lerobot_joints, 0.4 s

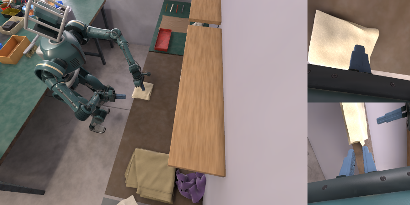R joints 65 33 -128 114 -40 -87 33, 448 -98 785, 97 20 -14, 14 0 99, 18. L joints 94 0 -111 58 92 -62 -119, 598 -39 849, 28 -9 -95, -1 -100 9, 0. Torso joints 334. Base. Camera 814 -810 1929, -9 52 -85, 99 17 0
{"right_j1.pos": 65.1, "right_j2.pos": 32.8, "right_j3.pos": -127.9, "right_j4.pos": 113.9, "right_j5.pos": -39.9, "right_j6.pos": -86.7, "right_j7.pos": 33.3, "right_grip.pos": 16, "left_j1.pos": 93.6, "left_j2.pos": -0.4, "left_j3.pos": -110.6, "left_j4.pos": 57.9, "left_j5.pos": 92.2, "left_j6.pos": -61.6, "left_j7.pos": -119.2, "left_grip.pos": 0, "t1.pos": 334.3, "forward.pos": 0.0, "left.pos": 0.0, "turn_left.pos": 0.0}

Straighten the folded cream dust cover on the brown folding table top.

{"right_j1.pos": 65.3, "right_j2.pos": 35.7, "right_j3.pos": -124.0, "right_j4.pos": 112.6, "right_j5.pos": -39.8, "right_j6.pos": -81.0, "right_j7.pos": 32.5, "right_grip.pos": 16, "left_j1.pos": 89.3, "left_j2.pos": -7.1, "left_j3.pos": -111.1, "left_j4.pos": 46.5, "left_j5.pos": 91.3, "left_j6.pos": -60.4, "left_j7.pos": -123.0, "left_grip.pos": 0, "t1.pos": 333.5, "forward.pos": 0.0, "left.pos": -0.1, "turn_left.pos": 0.0}
